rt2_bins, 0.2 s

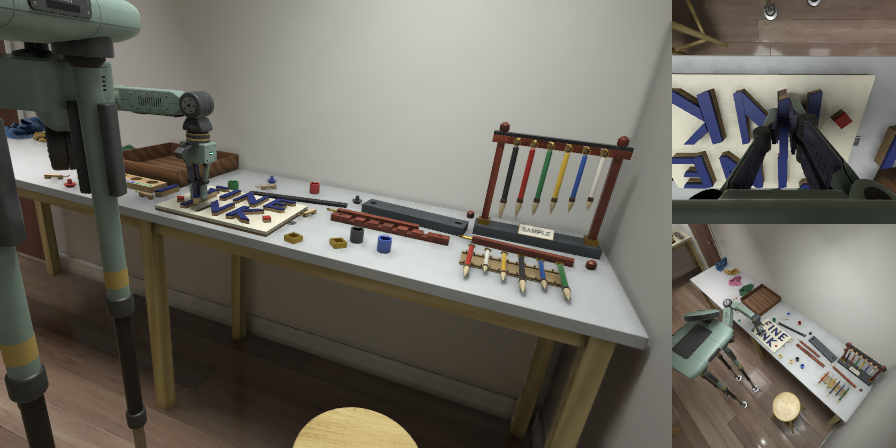R 489 -156 867, 0 0 -100, 26 97 0, 12. Base. Camera -609 -654 1243, 93 8 -36, 12 -99 8

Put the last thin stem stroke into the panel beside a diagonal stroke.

0 128 128 127 128 128 128 254 128 128 128
